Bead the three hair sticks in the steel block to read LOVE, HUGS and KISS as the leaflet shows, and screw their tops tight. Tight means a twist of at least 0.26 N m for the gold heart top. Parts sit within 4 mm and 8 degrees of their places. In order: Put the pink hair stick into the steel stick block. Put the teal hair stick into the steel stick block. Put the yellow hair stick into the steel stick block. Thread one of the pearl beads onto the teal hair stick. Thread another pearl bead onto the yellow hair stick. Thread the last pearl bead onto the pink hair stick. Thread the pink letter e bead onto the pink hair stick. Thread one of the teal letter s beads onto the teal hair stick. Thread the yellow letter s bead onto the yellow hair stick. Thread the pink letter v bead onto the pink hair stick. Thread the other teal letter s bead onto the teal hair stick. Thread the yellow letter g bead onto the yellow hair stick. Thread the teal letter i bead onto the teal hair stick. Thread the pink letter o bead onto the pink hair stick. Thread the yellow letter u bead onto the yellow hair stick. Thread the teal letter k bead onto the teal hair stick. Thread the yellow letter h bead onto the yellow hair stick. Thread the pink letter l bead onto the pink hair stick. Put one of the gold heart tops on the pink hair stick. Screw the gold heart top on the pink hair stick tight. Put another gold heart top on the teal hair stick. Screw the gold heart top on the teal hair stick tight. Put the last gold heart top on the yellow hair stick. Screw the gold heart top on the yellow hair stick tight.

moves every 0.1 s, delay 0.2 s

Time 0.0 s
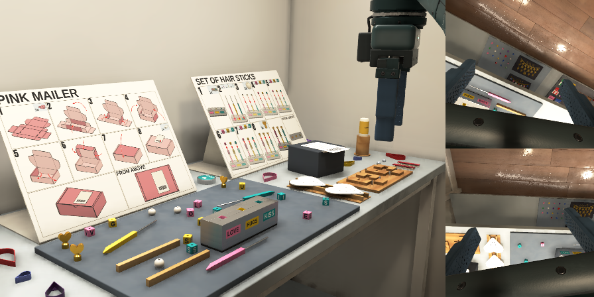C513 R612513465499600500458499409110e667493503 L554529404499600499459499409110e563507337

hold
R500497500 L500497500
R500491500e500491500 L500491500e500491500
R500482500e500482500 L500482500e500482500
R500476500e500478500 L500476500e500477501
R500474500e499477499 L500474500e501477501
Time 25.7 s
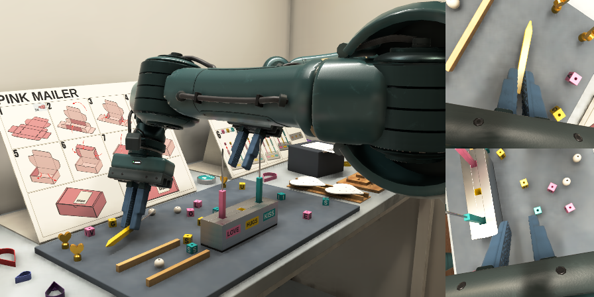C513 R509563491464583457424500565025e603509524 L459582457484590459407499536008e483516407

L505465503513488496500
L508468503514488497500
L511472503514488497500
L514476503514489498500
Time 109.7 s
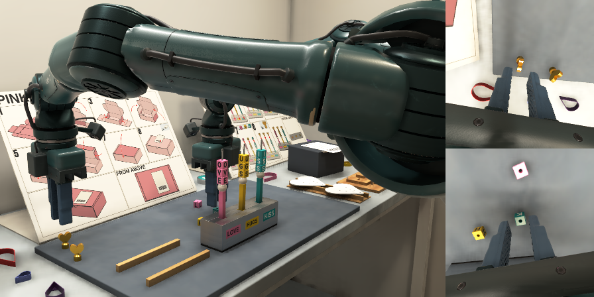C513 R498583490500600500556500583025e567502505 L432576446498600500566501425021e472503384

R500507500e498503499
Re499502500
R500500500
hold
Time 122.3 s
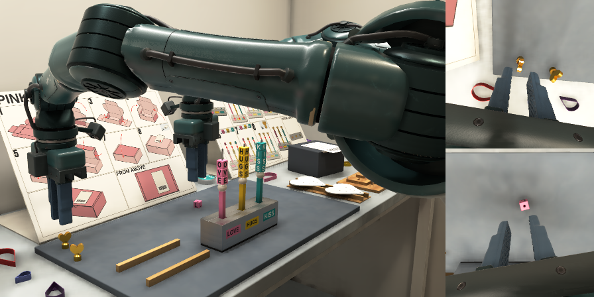C513 R488573500500600500546500589025e561505499 L432576446498600500566501425021e472503384

hold
hold
hold
hold
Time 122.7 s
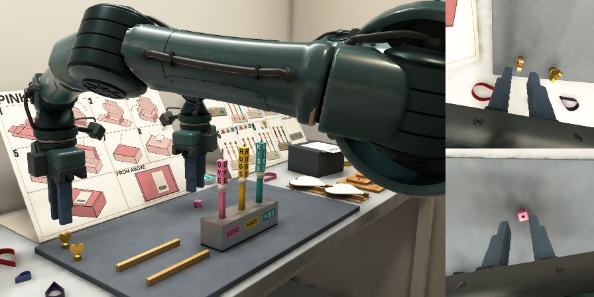C513 R487578501500600500544500590025e560507498 L432576446498600500566501425021e472503384

R502510502500498500500
R504519503500495500500
R504521502
R501516500
R500511500
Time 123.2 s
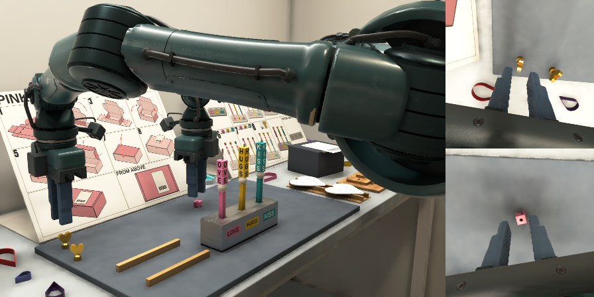C513 R488582502500600500541500591025e561510499 L432576446498600500566501425021e472504384

R500507500
hold
hold
R500500500500500500484
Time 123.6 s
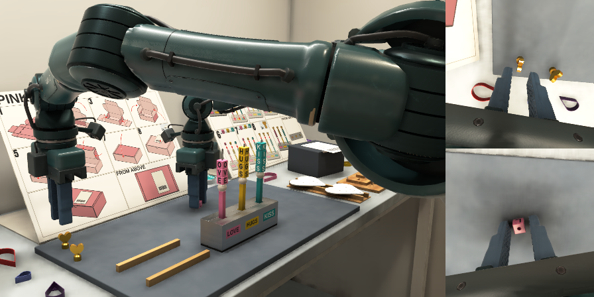C513 R488587502500600500541500591025e560513499 L432576446498600500566501425021e472503384

hold
hold
hold
hold
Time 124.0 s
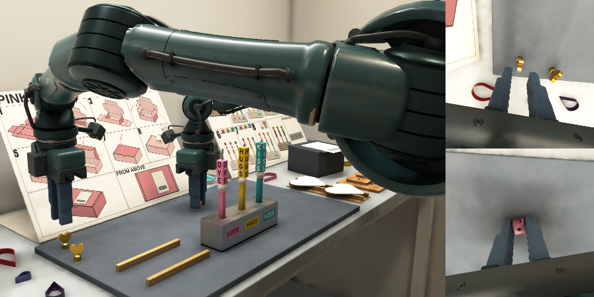C513 R488587502500600500541500591014e560513499 L432576446498600500566501425021e472503384

R500500500500500500496
R500500500500500500504
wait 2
R501484495500501500500
R503468490500502500500e504474503
R505458482501503500500e506468503
R508457474500505499500e508469502
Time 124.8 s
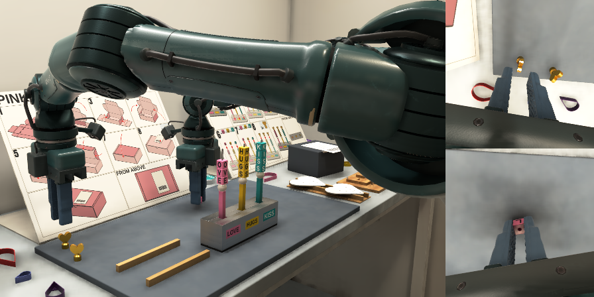C513 R488583501500600500541500591013e561511499 L432576446498600500566501425021e472504384

R508457470500506499500e507470499
R508457469500506500500e507470497
R509457469499506500500e506470495
R509458468499507499500
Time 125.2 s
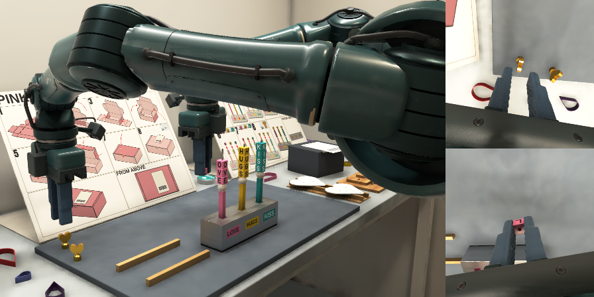C513 R491563489500600501548499588013e564497500 L432576446498600500566501425021e472504384

R509460466500507499500
R509463464500506500500
R511470459500506500500
R512481455499506499500
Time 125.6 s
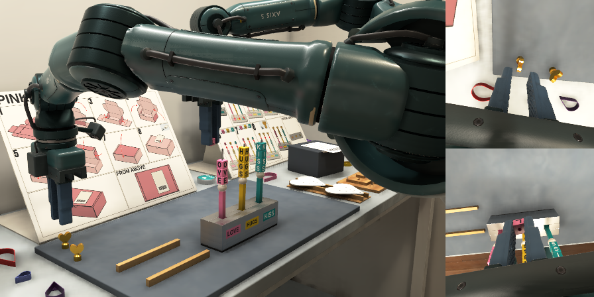C513 R496545474500600501557500582013e566484497 L432576446498600500566501425021e472503384

R511494459499505499500
R509504466500504500500
R505505481
hold
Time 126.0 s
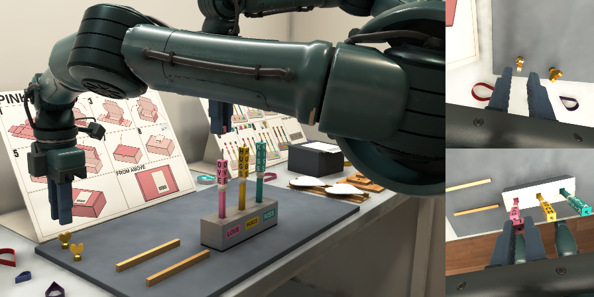C513 R501539456500600501563500577013e566476491 L432576446498600500566501425021e472503384

hold
hold
hold
R499506501500502500500
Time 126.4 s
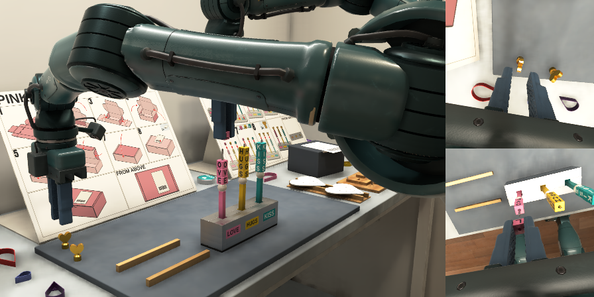C513 R501539453500600501564500577013e566476490 L432576446498600500566501425021e472503384

R498512502499503500500
R498513502499502500500
R499510501
R500506500
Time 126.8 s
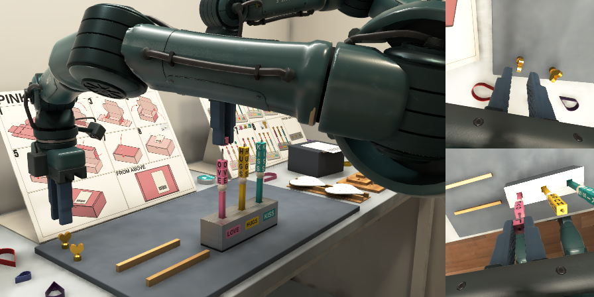C513 R501543453500600500566500575013e565477490 L432576446498600500566501425021e472503384

R500504500
hold
hold
hold
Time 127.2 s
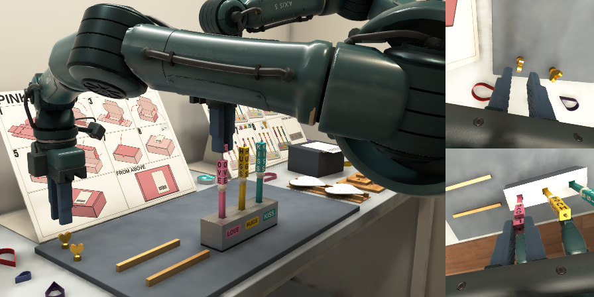C513 R501545453500600500567500575013e564478491 L432576446498600500566501425021e472503384

hold
R500505500 L501510501499498499500
R501510500 L501519502498496499500
R501510500 L501521502
R500505500 L500516501500499500500
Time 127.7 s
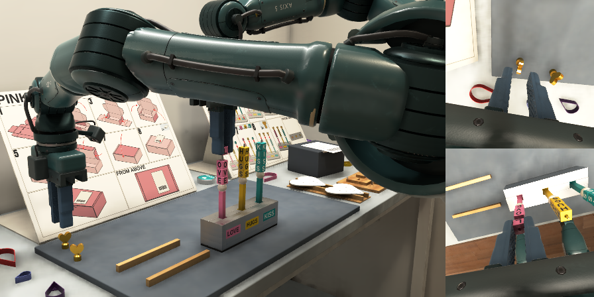C513 R501547453500600500567500575013e564479491 L432579446499600499568500427021e472505385

R500502499 L500511500
L500507500
L500504500
hold
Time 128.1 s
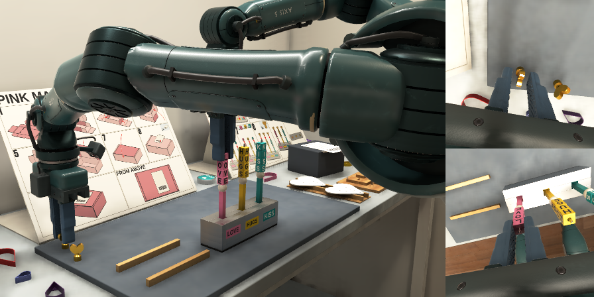C513 R501549453500600500567500575013e564480491 L432586447499600499569499428021e472509387

hold
R500501500500500500514 L500500500500500500479
R500501500500500500512
hold
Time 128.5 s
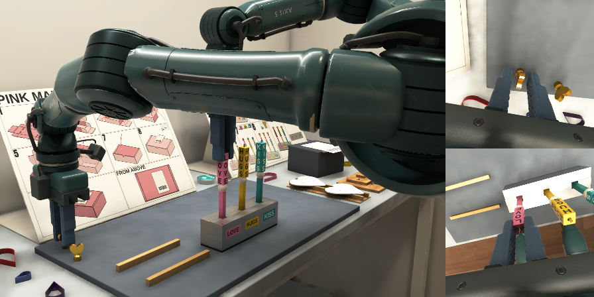C513 R501549453500600500567500575013e564480491 L432586447499600499569500428019e472510387

hold
hold
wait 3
R489497511 L500481500500505500500
R478495522 L500461500500511500500
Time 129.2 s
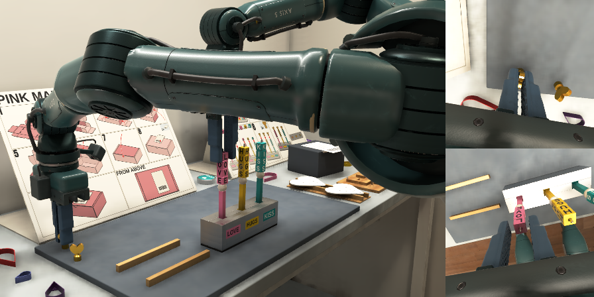C513 R501549453500600500567500575025e564480491 L432586447499600499569499428006e472510387

R476497532500501500500 L501450500500515500500e501473495
R480502540 L503449500500517500500e502473496
R489508545501501500500 L508451501499517500500e504475494
R498513546501502500496 L515458501499518499500e503479495
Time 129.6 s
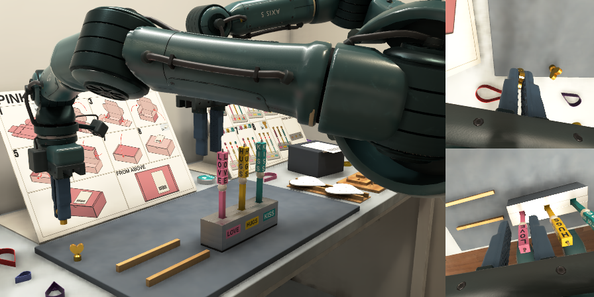C513 R493548462500600499567500574025e562483491 L432572447499600499558500419006e472502385

R504516545500503501500 L522465502500519499500e503480491
R507517545 L527472502500518500500
R507517545500502500500 L532477502500518500500
R507517544500503500500 L535481503500518499500
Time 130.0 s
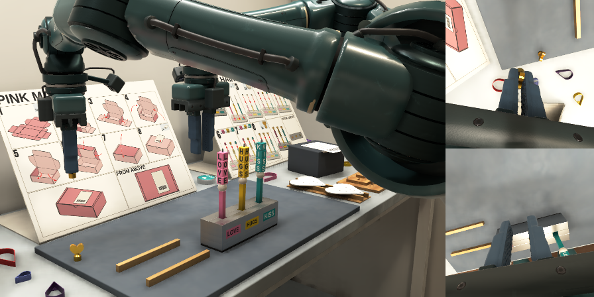C513 R491553482500600500569500572021e564488497 L438553448499600499533499406006e474492381

R507518545501503500500 L536483503499518499500
R507517545501502500500 L537484503499518499500
R508517545500502500500 L537485503500518499500e504488496
R507517544500502500500 L537487503500518499500e505488498
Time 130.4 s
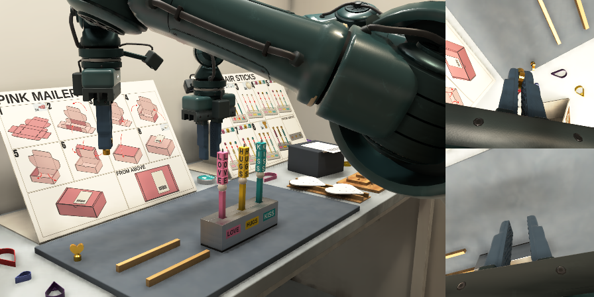C513 R494560500500600500572500570021e569494504 L451545449499600499510499400006e475486377

R507518545501503500500 L538489503500519500500
R507518544 L539492503500519500500
R507516543500502501500 L539495503499518499500
R506514538500502501500 L539497503499518499500
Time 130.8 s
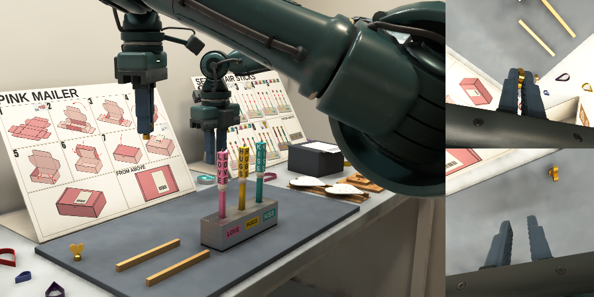C513 R498569522500600500574500567021e570502507 L470538451499600499477499403006e477481376

R503509523 L539499503500518499500
L539500503500518499500e505494508
L535504503500516500500
L529506503500512500500
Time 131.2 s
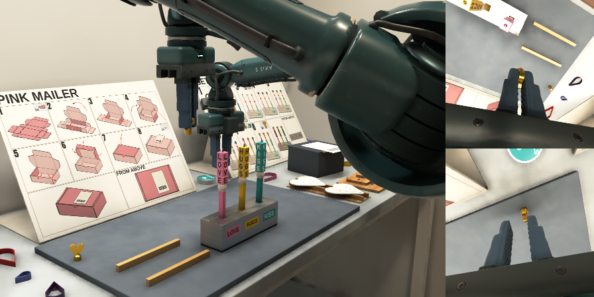C513 R501575538500600499576501565021e568510507 L488536452499600499451498413006e478479378

L516505501500507499500
hold
L500500500
hold
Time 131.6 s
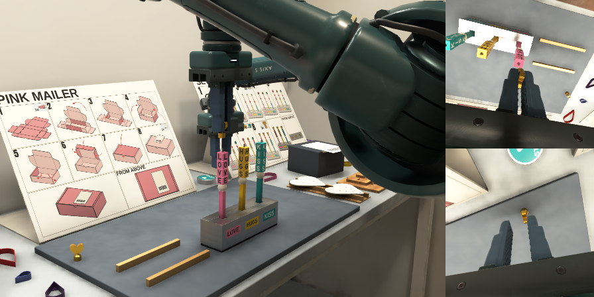C513 R501575538499600500576501565021e568509507 L500538453499600499435498424006e480478382

L500501501
L500506501
L501510501
L501510501
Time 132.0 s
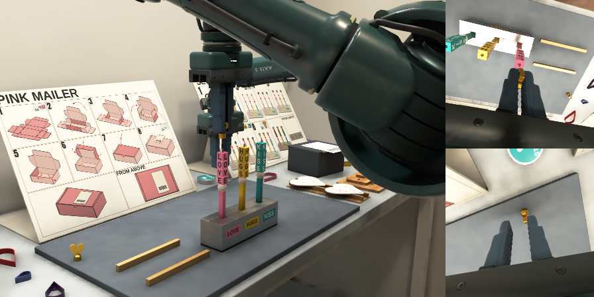C513 R501575538499600500576500565021e568509507 L500538454499600499435499424006e479478382

L500507500
L500505499
L500504500
L500504500
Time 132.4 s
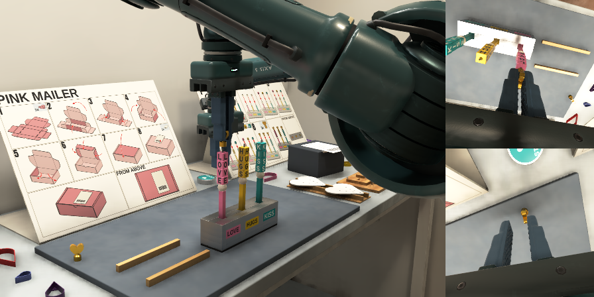C513 R501575538499600500576500565021e568509507 L500542454499600499435499424006e479480383

L500503500
hold
hold
hold
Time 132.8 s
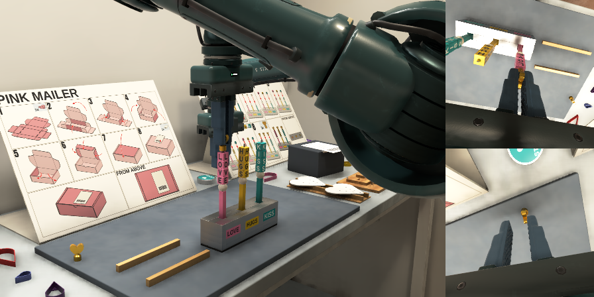C513 R501575538499600500576500565021e568509507 L500543454499600499435499424006e478480383

L500501499500503499500
L500501499501519499500e498503498
L500501499501536500500
L500501500500544500500
L500501500500546499500e496510502
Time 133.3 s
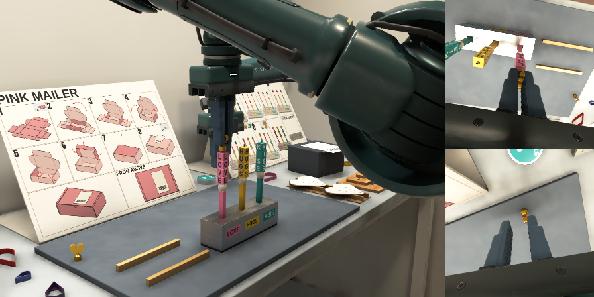C513 R501575538499600500576500565021e568509507 L500543454500600500426499432006e478481382

L500501500500547499500
L500501500500547500500e497508501
L500501500500546500500
L500501500500546499500
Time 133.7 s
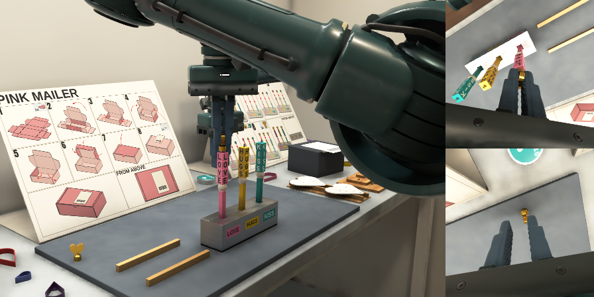C513 R501575538499600500576500565021e568509507 L500544453500600499400500494006e476485382

L499501500500546499500e498507501
L499501500500545500500
L500501500500540500500
L500501500500532500514
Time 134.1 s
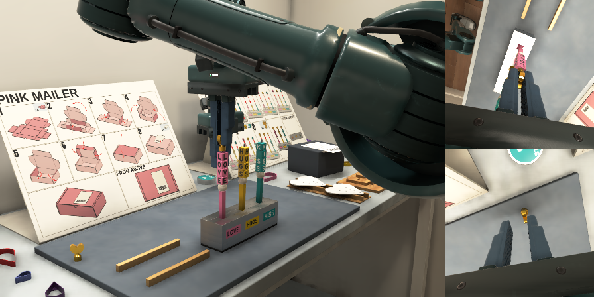C513 R501575538499600500576500565021e568509507 L500544454500600499420500560006e475488383

L500501500500518500509
hold
hold
L500500500500496500513
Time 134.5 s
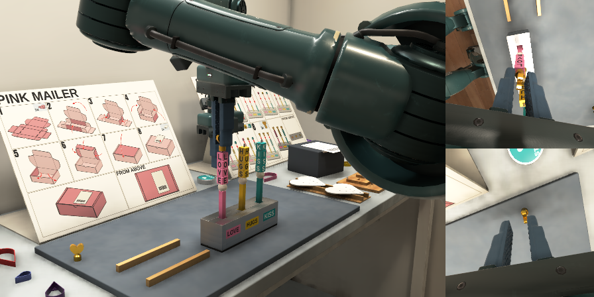C513 R501575538499600500576500565021e568509507 L500544453499600499456501590015e474491383

L499500500500477500500e501493497
L499500500500456500500
L500499500500448500500
L500500500499446500500e503491499
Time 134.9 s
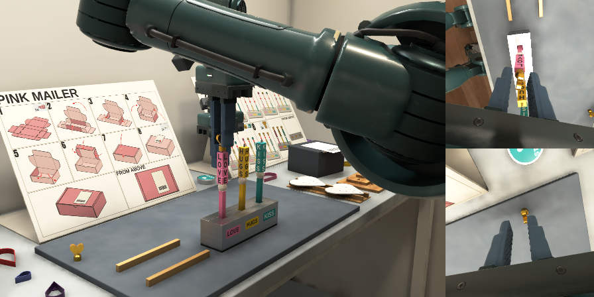C513 R501575538499600500576500565021e568509507 L500544453500600499443501582026e475490383

L500500500499446501500
L501499501500446501500e504489499
L501499500500446500500
L500500500500446500500e505489499
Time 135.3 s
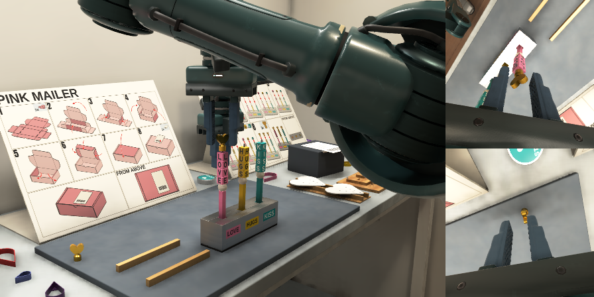C513 R501575538499600500576500565021e568509507 L500544453500600499401500515028e476486383

L499500500499446500500
L500499500499446500500
L500500500500446501500e506487500
L500500500500446501500
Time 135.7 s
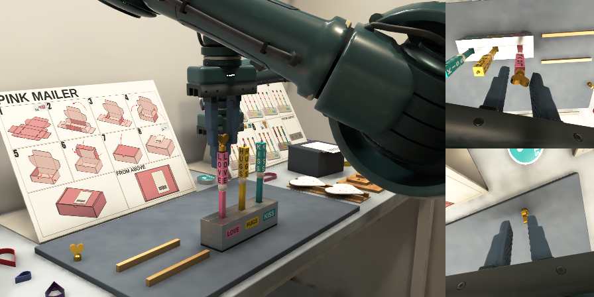C513 R501575538499600500576500565021e568510507 L500544454500600499422499437028e478482382

L500499500500446500500
L500500500500448500495e508487500
L500500500499456500500
L501499500499467500500
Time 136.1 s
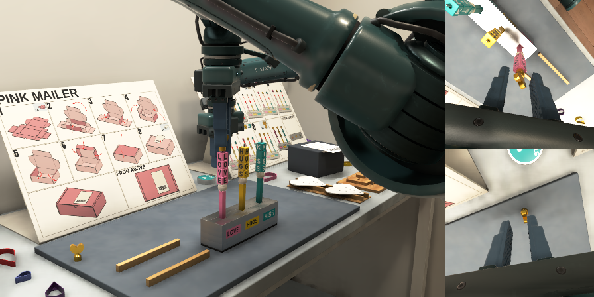C513 R501575538499600500576500565021e568509507 L500543454500600499494499400028e480477382

L500500500500482500500
hold
hold
L500500500500500500477
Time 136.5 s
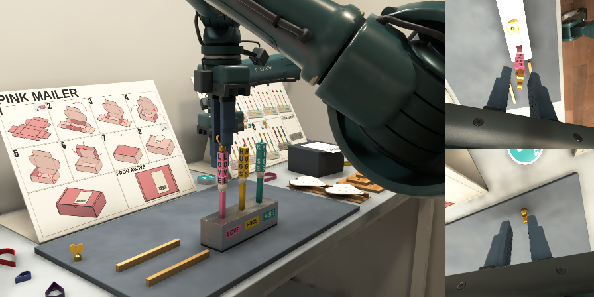C513 R501575538499600500576500565021e568509507 L500543454500600499543499410023e483473382

hold
hold
hold
hold
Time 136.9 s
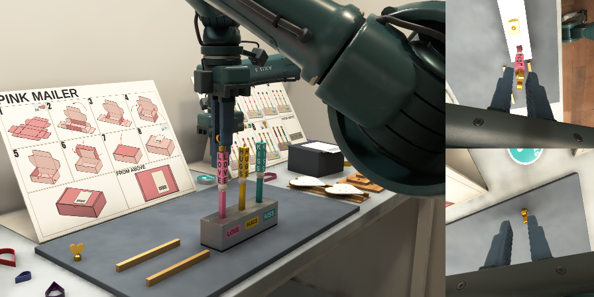C513 R501575538499600500576500565021e568509507 L500543454500600499544499410013e483473382

hold
L500500500500504500500
L500500500500523500500
L500500500501544500500e494509500
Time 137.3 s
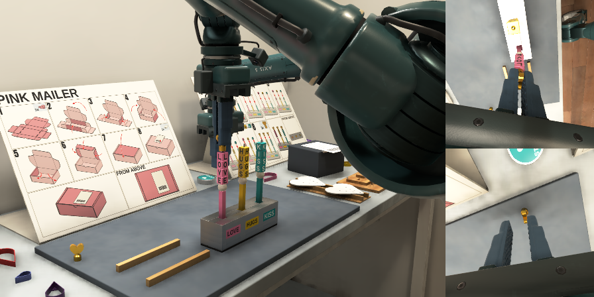C513 R501575538499600500576500565021e568509507 L500543453500600499544499410006e483473382

L500500500501552499500
L500500500501553500500
L500500501501554500500e494511499
L500500501500554499500
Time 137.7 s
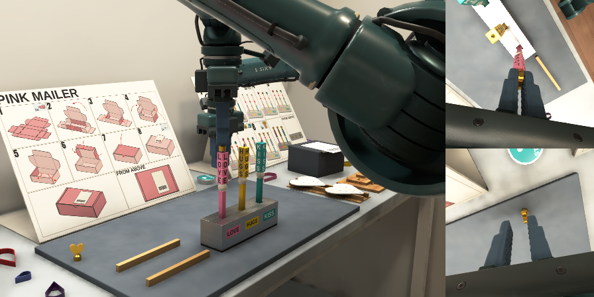C513 R501575538499600500576500565021e568509507 L500543453500600499490499400006e480477382

L500500501500554499500e495510501
L500500500501554499500
L500500500501554499500
L500500500501554499500e496510500
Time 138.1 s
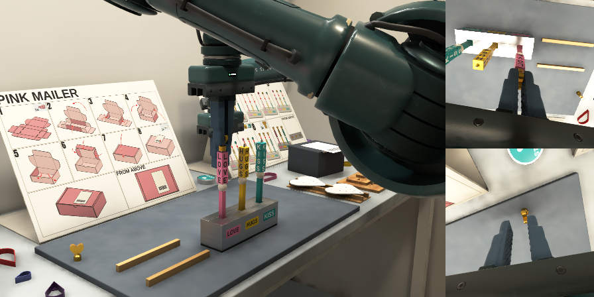C513 R501575538499600500576500565021e568509507 L500544454500600499420499440006e478482383

L500500500501554500500
L501500500501554500500e497509501
L500500500500555499500
L500500501500553499500e498508502
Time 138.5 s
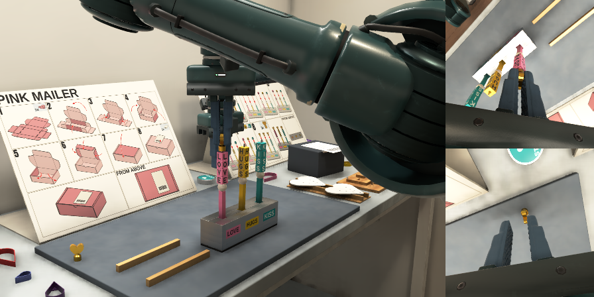C513 R501575538499600500576500565021e568509507 L500544453500600499402500518006e476486383

L500500500501544500500
L501500500501533500514
L500500500500518499509
hold
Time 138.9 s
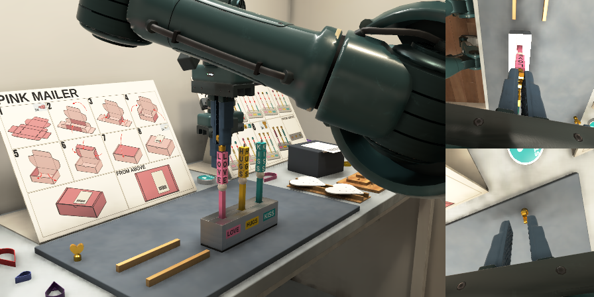C513 R501575538499600500576500565021e568509507 L500544453499600499442500582006e475490383

hold
L501500500500496500513
L500500500500477501500e502494500
L500500500500457501500
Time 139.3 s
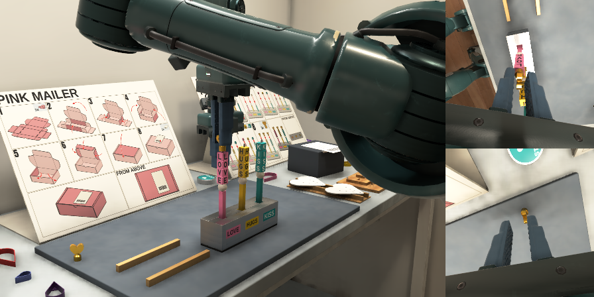C513 R501575538499600500576500565021e568509507 L500543454500600499456501590015e474491383

L500500500500448500500e503490499
L500500500499446500500
L500500500499445500500
L500500500500446500500e504490499
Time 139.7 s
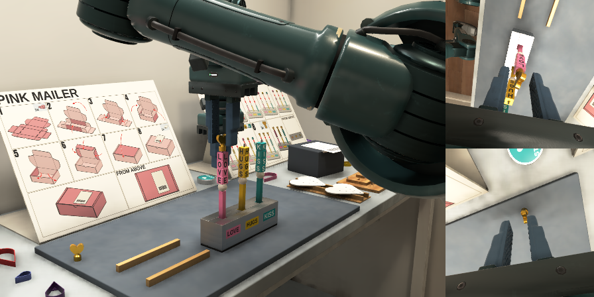C513 R501575538499600500576500565021e568509507 L500544454500600500416500554028e475488383

L500500500500446501500
L501500500499446501500
L500500500499446500500e505489500
L499500500500446500500
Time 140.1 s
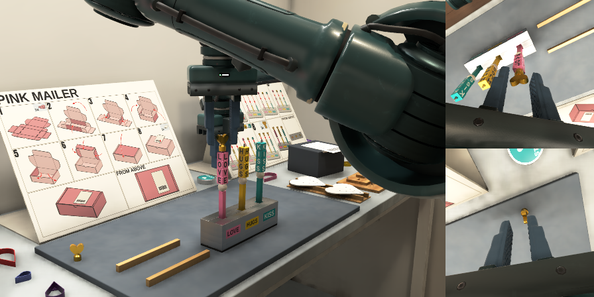C513 R501575538499600500576500565021e568509507 L500544454500600500404499474028e477484382

L500499500500446501500
L501500500500446500500e507487500
L500500500500446500500
L500500500499447500495
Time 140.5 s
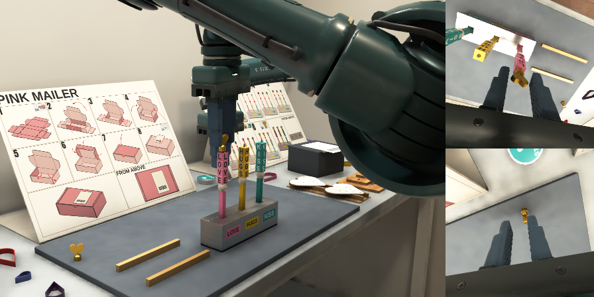C513 R501575538499600500576500565021e568509507 L500544454499600499454499411028e479479382

L500500500499456500500
L500500500500467500500e506490500
L500500500500482500500
hold
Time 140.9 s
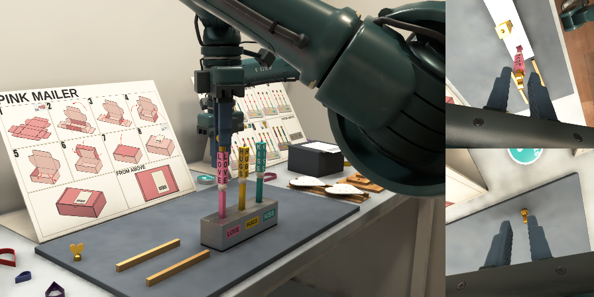C513 R501575538499600500576500565021e568509507 L500544454500600499529499404023e482475382

hold
L500500500500500500477
hold
hold
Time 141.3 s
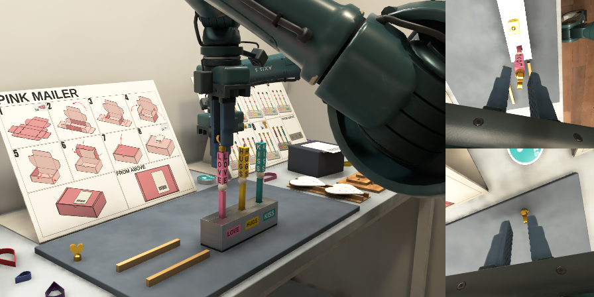C513 R501575538499600500576500565021e568509507 L500544454500600499544499410023e483473382

hold
hold
hold
hold
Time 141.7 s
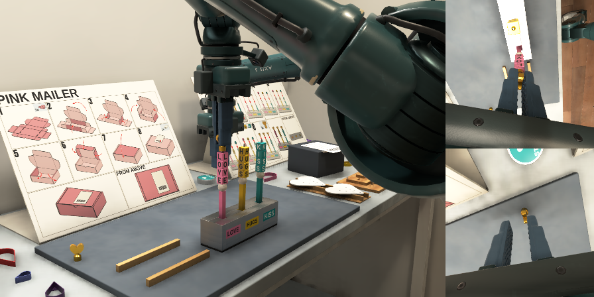C513 R501575538499600500576500565021e568509507 L500544454500600499544499410006e483473382

hold
L500500500501523500500
L500500500501546500500
L500500500501554500500e493512500
L500500501501554500500
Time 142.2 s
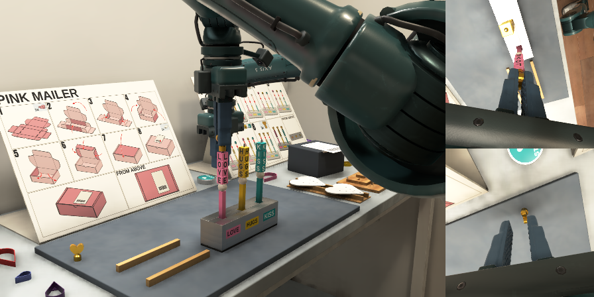C513 R501575538499600500576500565021e568509507 L500544453500600499531499405006e482474382

L500500501501554500500
L499500500500554499500e494511499
L500500500500554499500
L500500501501554500500e496509501
